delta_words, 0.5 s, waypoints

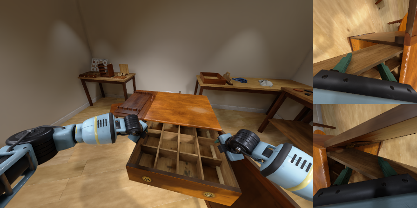R 350 500 367, 10 88 47, 18 45 -87, 75. L -88 500 464, 11 88 47, 53 -45 72, 75. Base. Head 13 30. Camera 1353, 0 50 87, 100 0 0

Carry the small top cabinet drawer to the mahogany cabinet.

R right 12 up 7 away 61 tipaway 2 cw 8 tipleft 4 close 39 L right 14 up 6 away 61 tipaway 1 ccw 8 tipright 4 close 37
